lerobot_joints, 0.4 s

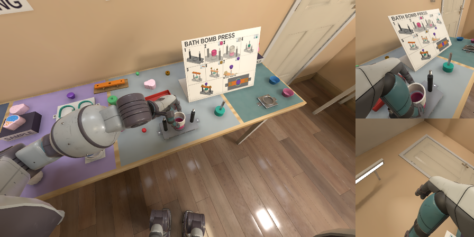R joints 39 51 45 133 73 -62 91, 528 -435 654, 63 78 5, 76 -62 20, 119, tips 21 -14 152, 30 130 154, 6 130 155. L joints 51 46 -50 140 27 -76 75, 505 29 82, -3 -41 -91, -100 7 0, 34, tips 22 -21 153, 22 -94 154, 9 -56 79. Torso joints 468. Base. Head 4 59. Camera 191 5 592, 52 4 -85, 8 -100 0
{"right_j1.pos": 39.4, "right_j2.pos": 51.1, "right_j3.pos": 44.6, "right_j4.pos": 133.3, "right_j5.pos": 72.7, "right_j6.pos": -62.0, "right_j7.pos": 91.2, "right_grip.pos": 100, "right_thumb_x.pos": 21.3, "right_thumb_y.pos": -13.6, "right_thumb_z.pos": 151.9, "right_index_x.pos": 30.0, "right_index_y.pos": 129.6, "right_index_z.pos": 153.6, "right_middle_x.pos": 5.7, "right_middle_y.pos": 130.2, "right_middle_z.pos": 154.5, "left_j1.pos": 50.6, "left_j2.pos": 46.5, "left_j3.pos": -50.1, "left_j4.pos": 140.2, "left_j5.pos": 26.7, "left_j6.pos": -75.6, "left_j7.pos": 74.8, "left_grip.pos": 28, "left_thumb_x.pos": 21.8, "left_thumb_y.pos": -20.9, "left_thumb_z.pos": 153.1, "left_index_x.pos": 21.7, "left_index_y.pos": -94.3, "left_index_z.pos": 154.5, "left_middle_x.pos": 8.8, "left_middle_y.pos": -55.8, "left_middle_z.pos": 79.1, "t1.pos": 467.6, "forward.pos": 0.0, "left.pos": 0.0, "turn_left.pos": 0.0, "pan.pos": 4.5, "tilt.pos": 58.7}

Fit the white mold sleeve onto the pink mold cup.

{"right_j1.pos": 39.4, "right_j2.pos": 51.1, "right_j3.pos": 44.6, "right_j4.pos": 133.3, "right_j5.pos": 72.7, "right_j6.pos": -62.0, "right_j7.pos": 91.2, "right_grip.pos": 100, "right_thumb_x.pos": 21.2, "right_thumb_y.pos": -13.5, "right_thumb_z.pos": 151.9, "right_index_x.pos": 30.0, "right_index_y.pos": 129.5, "right_index_z.pos": 153.6, "right_middle_x.pos": 5.7, "right_middle_y.pos": 130.2, "right_middle_z.pos": 154.5, "left_j1.pos": 49.2, "left_j2.pos": 46.3, "left_j3.pos": -50.7, "left_j4.pos": 139.4, "left_j5.pos": 25.0, "left_j6.pos": -74.2, "left_j7.pos": 74.6, "left_grip.pos": 16, "left_thumb_x.pos": 22.8, "left_thumb_y.pos": -35.5, "left_thumb_z.pos": 151.1, "left_index_x.pos": 23.5, "left_index_y.pos": -80.5, "left_index_z.pos": 152.5, "left_middle_x.pos": 8.8, "left_middle_y.pos": -56.2, "left_middle_z.pos": 78.6, "t1.pos": 467.5, "forward.pos": 0.1, "left.pos": 0.1, "turn_left.pos": 0.0, "pan.pos": 4.5, "tilt.pos": 58.6}
